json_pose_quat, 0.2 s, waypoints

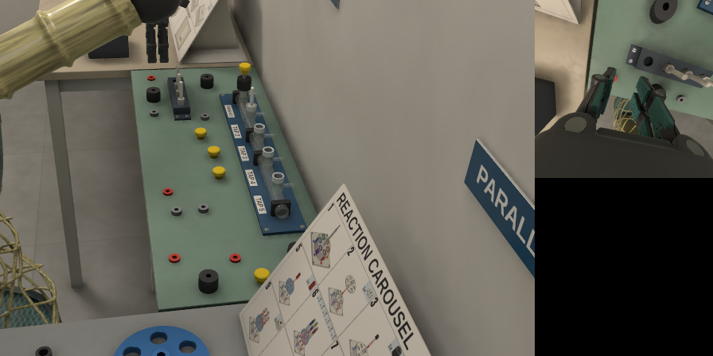R 502 396 89, 0 -1 -100, 14 -99 1, 36. Camera 616 -1268 881, 9 81 -58, 100 -7 7
{"arm": {"position": [0.502, 0.396, 0.089], "rotation": [0.005, 0.998, 0.068, 0.000], "gripper": 0.036}}

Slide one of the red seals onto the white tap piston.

{"arm": {"position": [0.486, 0.413, 0.061], "rotation": [0.002, 0.998, 0.068, 0.000]}}
